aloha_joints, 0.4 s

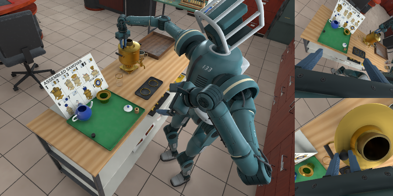R joints 28 88 -32 63 -90 86 41, 334 -686 267, -1 0 -100, -92 -40 0, 24. L joints 69 64 -28 124 -66 82 24, 373 172 533, 28 -69 -66, -69 -62 36, 110. Torso joints 492. Base. Camera 648 611 1056, -28 -64 -72, -94 33 7
[1.201, 1.117, -0.485, 2.159, -1.161, 1.435, 0.415, 1.00, 0.493, 1.535, -0.555, 1.100, -1.570, 1.509, 0.707, 0.22, 0.492, 0.000, 0.000, 0.000]

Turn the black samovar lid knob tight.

[1.201, 1.117, -0.485, 2.159, -1.161, 1.435, 0.415, 1.00, 0.495, 1.527, -0.547, 1.094, -1.582, 1.520, 1.571, 0.12, 0.492, 0.000, 0.000, 0.000]
